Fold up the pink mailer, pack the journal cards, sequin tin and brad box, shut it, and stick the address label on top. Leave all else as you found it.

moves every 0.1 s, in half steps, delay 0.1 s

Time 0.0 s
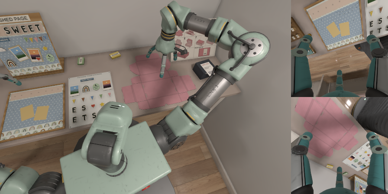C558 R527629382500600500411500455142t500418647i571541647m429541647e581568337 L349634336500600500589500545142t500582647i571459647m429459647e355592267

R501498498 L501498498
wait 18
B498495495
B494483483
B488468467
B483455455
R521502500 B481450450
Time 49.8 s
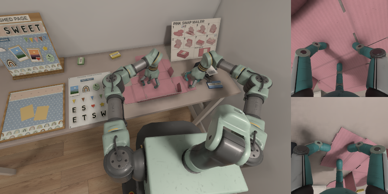C558 R591701407481598495406480473045t500467633i526515633m474515632e642631354 L520699403501600500404501473076t500546647i540477646m460477646e469642354

R493490499t500504499 Lm495497502
R493484499t500505498
R491476498t500506498
R489470498t500507498
R486462495
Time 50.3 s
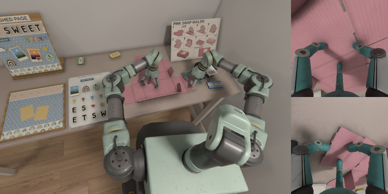C558 R590699407481598495406480473046t500467634i526515633m474515632e642630354 L520699403501600501404501472077t500547647i540475646m460478647e469642354

R478458494t500508497 Li501493502
R473454492t500509497 Li501495502m495496501
R464456490t500509496 Li500496502
R461460490t500510496 Li499498502m495495501
R460470488 Lt500501500i498499501
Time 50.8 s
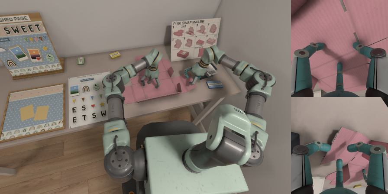C558 R588691406481598495406480473045t500468632i526515633m474515632e642626354 L520699403501600500404501472081t500547647i542470647m460478647e468642354

R465480491t500508498 Li497500501
R487498497t500505500 Li497501501
R513510503t500502502 Lt500500501i496502501
R533520511498500506500t500499503 Li496503501
R543524514498500509500t500498503 Li495505501m497496500
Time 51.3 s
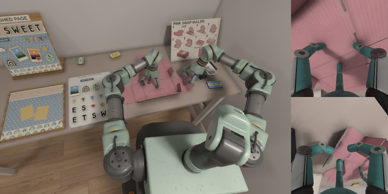C558 R585688406481598495406480473039t500476629i526515633m474515632e640624355 L520699403501600500404501472081t500547647i542470647m459477647e469643354

R543530514496500510500t500497503 Li494506501m498497500
R539530513496500510500t500497502 Lt500499500i494507501
R529524507498500509500t500496501 Li493508501
R516516503t500497500 Li493509501m499497501
R507506501 Li492510501
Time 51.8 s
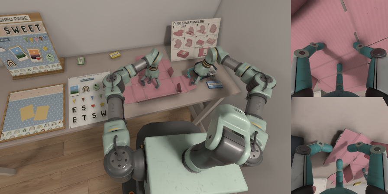C558 R592694408474596492407473473043t500471633i526515633m474515632e644628353 L520699403501600500404501472082t500548647i542471647m458476646e469642354

Lt500498500i492511500m500498501
Li492512500m501498501
Lt500497500i491513500
Lt500496500i491514500m502499501
Li490515499m503499500
R494506500499500504500 Lt500495500i491514499
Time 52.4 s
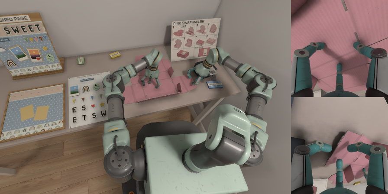C558 R593694408474596493408473473044t500470633i526515633m474515632e645629353 L520699403501600500404501472082t500548647i542474647m458476647e469643354

R492520501496500510500 Lm503500500
R484526500495500514500 Lt500495500m504501501
R474522496 Lt500495500
R467512492499500504500 Li496504501m505502501
R461504490501500496500 Lt500494500i498502501m505503500
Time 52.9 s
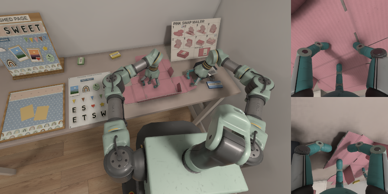C558 R591698408468594491409467474044t500470633i526515633m474515632e644632353 L520699403500600501404501471075t500547646i536483645m458474646e469643354

R455496490503500487500 Li499501501m506503500
R447484496507500477500 Li499500502m506504500
R443468498508500475500 Li500499502m507505500
R441454494506500481500 Lt500494500i501497502
R438442488 Li502496502m507505500
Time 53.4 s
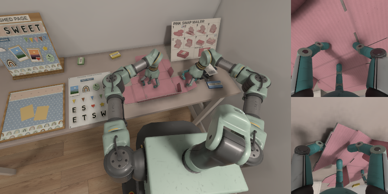C558 R583697407476597493407475473044t500470633i526515633m474515632e640630356 L520699403500600501404501472075t500547646i536483646m458474647e469642354

R431432482 Li502495502m506505500
R419428477 Li503495502m506505500
R406430474t500502499 Li504494502
R396440470 Li505493503m504504501
R389454466t500503499e435470523 Li506492503
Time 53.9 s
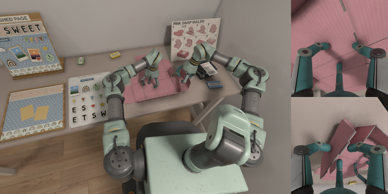C558 R570684404481598495406480473045t500468633i526515633m474515632e632622359 L520699403500600501404500472071t500546646i536482646m462477646e469642354

R422470477 Li506491503m502503501
R487484497t500502500 Li507490502
R546496514 Lt500497500m500502500
R577506522 Li508489502
R578514523 Lt500499501i509489502m499503501
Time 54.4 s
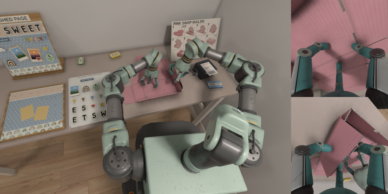C558 R558678400481598495406480472043t500471632i526515633m474515632e626618361 L519699403501600501404501472070t500544646i537481646m463477647e469642354

R572518521 Li509488502
R564488518500500497500t500496505i507504507m493504507 L500520494t500500501i510487502m498502501
R551432515501500493500t500489511i510506512m490506512 L500502494i510488502m497502501
R528392511502500491500t500485513i509505510m491505510 L497476495501500498500t500493493i494502491m506505490
R503388505504500490500i508505507m492505507 L491448495502500494500t500489489i490506488m509506486
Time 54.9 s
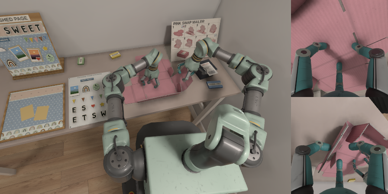C558 R574678405481598494406481472056t500466638i532518640m468518639e634617358 L519699403500600500404500472073t500544647i539477647m463478647e469642354

R464418498504500490500 L472430499505500491500t500489487m509505488
R422454492504500490500 L445438502505500488500t500496494i496504494m503501494
R383492493503500487500 L411464507505500486500t500501499i496503496m502501498
R361524501503500487500t500499500 L379484516505500483500i497502498
R365560509503500487500 L367496519505500483500t500500498
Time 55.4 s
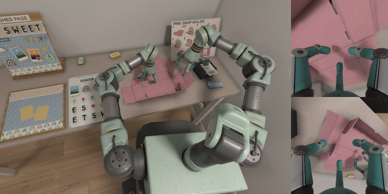C558 R567663406488599497405487472076t500455647i540523646m460523646e625607359 L513690404506600502404506472049t500533635i528483634m473485633e460638352

R389600520503500487500 L376504517505500483500t500497498
R422634522505500488500 L406520510505500486500t500493498i491505496m509505496
R454656519506500487500 L442546505503500487500t500498499i499500500m501500500
R478646510 L472552502504500490500t500497498i496503498m504502498
R492616503504500493500 L490540499t500501500i504498502m496497502
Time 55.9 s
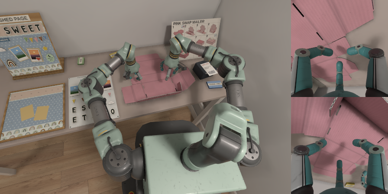C558 R546682409497600499404497472076t500455647i540523646m460523646e603616366 L491692407517598505406518472037t500529633i522487631m478488631e443642345

R498582499 L497518497
R501560498 Li503498501
R503546497
hold
hold
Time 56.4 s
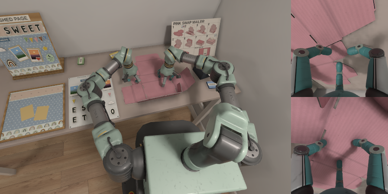C558 R544699410500600500404500472076t500454647i541523646m460523646e600626368 L490697407520598506406521473043t500530633i526485633m474485633e442646343

hold
Rm500501501
Ri498501502
Rm500501502
Ri498501503
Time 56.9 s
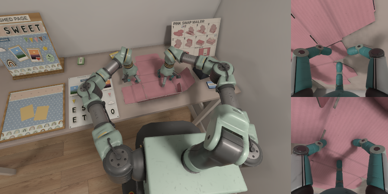C558 R544699410500600500404500472076t500454646i541523645m460523646e599627368 L490697407520598506406521473044t500530633i526485632m474485633e442646343

Rt500499501 L503500503
R504530495i497501503 L505500504
hold
Rt500499500i497502502 L503500503
Rm499502502
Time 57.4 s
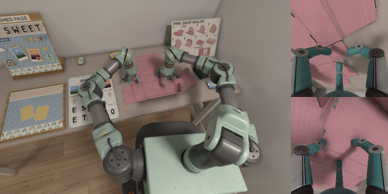C558 R544699410499600500404499472076t500454647i541522647m460522646e599627368 L491697407520598506406521472044t500530633i526485632m474485633e443646344

hold
hold
Rm499503501 L502516501
Ri497503502 L503528500
L507532501
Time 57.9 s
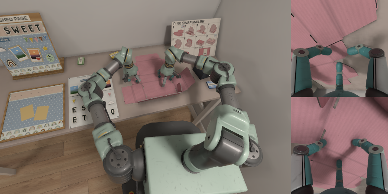C558 R544699410499600500404499472076t500454647i541522647m460522647e600627368 L491698407520598506406521473044t500530633i526485632m474485633e443646344

L511522502
L517510505
Rm499504501 L522504506
Ri496503502 L519502506
L517502505t500499500
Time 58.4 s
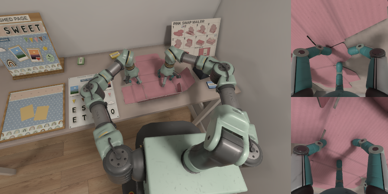C558 R544699410499600500404499472076t500454647i540522647m460522647e599627368 L492701408519598506406520472045t500532633i526485632m474485633e445649344

Ri496504502 Lt500497499
L513502503t500495499
Rm499505501 L511498502t500494499
L511490502t500492499
L511484502
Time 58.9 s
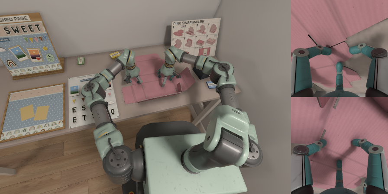C558 R544699410499600500404499472076t500454647i540522647m460522647e599627368 L493701408519598506406520472047t500535633i526485632m474485633e446648345

L513478503t500490498
Ri496505501 L516472503t500489497
Rm499506501 L520464504t500488496
L527458505t500487495
L536454508t500486494
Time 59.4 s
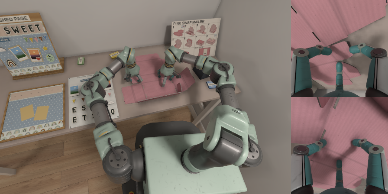C558 R544699410499600500404499472076t500454647i540522646m460522646e600627368 L494697408519598506406520472048t500536635i526485632m474485633e446646346

L550454512t500485493
L563458516t500485494
R503530497 L578470520t500487496
Ri496505502m499506501 L582488522t500494501
Rm499506501 L584502523t500501504
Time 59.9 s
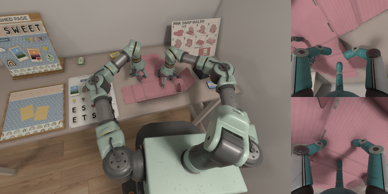C558 R545699410499600500404499472076t500455646i540524646m460523646e600627368 L503688411519598506406520473036t500519626i526485632m474485633e452640349

Ri495504502 L579514522t500505505
L575530521t500508506
L568544520t500509505
Rt500497501m499504502 L556554518t500508503
L542552513t500506502
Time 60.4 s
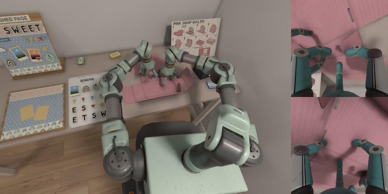C558 R545699410499600500404499472076t500455646i540524646m460524646e599627368 L518692415520598506406520473042t500526632i526485632m474485633e466640354

Ri495503502 L510518504
Rt500496500 L481478494t500503501
L448446486
Rm499504501 L432434480502500501500t500498500i497502500m503502500
L438426480511498512500t500496499e438464488
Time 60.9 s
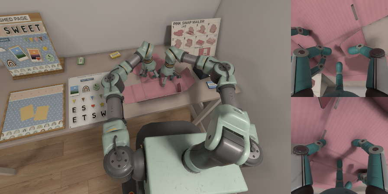C558 R545698410499600500404499472078t500452647i540524647m460524647e600627368 L518692415520598506406521472045t500532634i526485632m474485633e468642354

Ri496501501m501501500 L455420485519498524500
Rt500505499i493497499m506497499 L473432492522498530500t500497498m501501499
Rt500509499i489494498m510494498 L477458496519498527500t500495498i496502498m504503498
Rt500510499m511494499 L465490501519496527500t500499499i498501499m502501499
Ri490495500m508496500 L452510503519496527500t500497499i496502498m504502498
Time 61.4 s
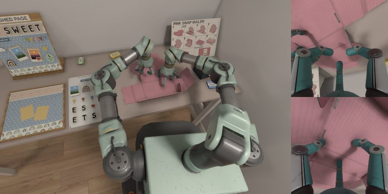C558 R545699410500600500404500472075t500452646i540523645m463521645e599627368 L509679413505598518404510473034t500525632i521488631m479488631e459633352

Rt500507500i494497501m502499501 L455516503517498523500t500501501i502499501m498499501
Rt500506500i498499501m500500501 L468512504512498516500
Rt500503500i499500501m498501501
Ri500501501m497502501
Rt500502501
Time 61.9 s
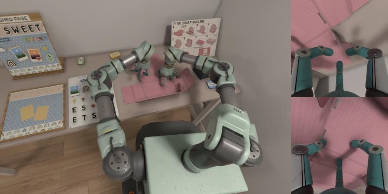C558 R544699410500600501404500472069t500454646i537521645m466520645e599627368 L502682414492596527404500472036t500526632i522487632m478487632e455633351

Ri501501502m496502502
hold
Rt500501500
R504518495i502501502 L498510499
R504500495m495503501 L496528499
R502478489500478500500 L493548499t500499500m501500500
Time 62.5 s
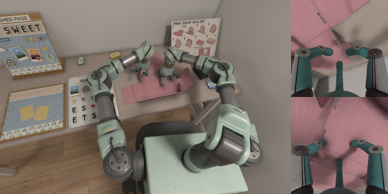C558 R544699410500600501404501472069t500454646i537521645m466520645e599627368 L502682414492596527404500472036t500526632i522487632m477487632e455633351

R497458473500442500500 L494560498t500495498i494503497m506503497e497532497
R494446458500406500500t500499500i504502501m496503501 L495552496t500496500i498501500m502501500e498522499
R493448444500384500500i502501500 L500532494t500496501i497502501m503502501
R500472436500376500500 L504512495i498502502m502501502
R504500432500372500500 Lt500497501i497502501m503502501
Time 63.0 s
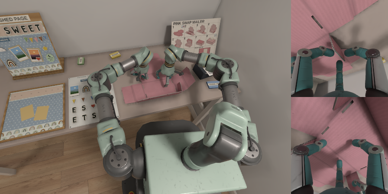C558 R544693406500600500422500437075t500454646i540523647m461523646e602621367 L501692414492596527404500472029t500522632i520488632m480489632e454637350

R505524440498392499500 L507500501t500497500i496502500m504502500
R504540459498430499500 L506500500t500496500i495502500m504503500
R503548479 L506500500t500496500i495502500m504503500
R502552491 L504498498t500496500i496503500m504503500
R501544496 L506498500t500496500i496503500m505502500
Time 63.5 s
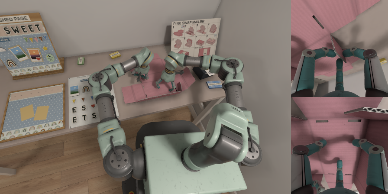C558 R544697396501600500476500403076t500454646i540523647m460523646e606620367 L502692414492596527404500472017t500516633i514492633m486492633e454637350

L506496500t500495500i496503500m505502500
Rm499500501 L507498501t500495500i495503500m505502500
L506500502t500495500i495503500m505503500
Rt500500501i499501502m499501502 L506500500t500500499i500500499m505503499
L504496495t500496497i496503496m504503496
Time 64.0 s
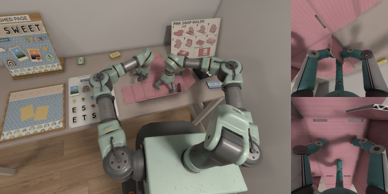C558 R544699396500600500477500403076t500454646i541522645m461523645e606622367 L503692414492596527404500472004t500511634i508495634m492495634e456637351

Rt500500501i498501502 L505492488t500489492i487508489m512508489
Ri498501502 L506488481t500483487i480512481m517511481
R503530497m498500502 L508486473t500482485i480513479m519513479
Ri498501502 L512486465i480513480m520513479
L514488457
